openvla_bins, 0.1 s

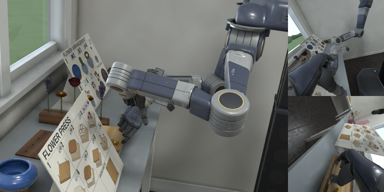R -70 157 1449, -52 77 37, -14 36 -92, 23, tips 14 20 124, 15 73 124, 6 44 74, -10 40 66, -22 39 60. L 0 47 1252, 28 79 54, 8 54 -83, 72, tips 15 12 123, 15 -106 124, 7 -44 74, -10 -40 66, -22 -39 60. Base. Camera 730, 9 -93 -37

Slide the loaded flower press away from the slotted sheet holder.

128 128 128 128 128 128 61 128 128 128 128 128 128 128 128 128 128 128 128 128 128 128 128 128 128 128 128 128 190 128 128 128 128 128 128 128 128 128 128 128 128 128 128 128 128 128 128
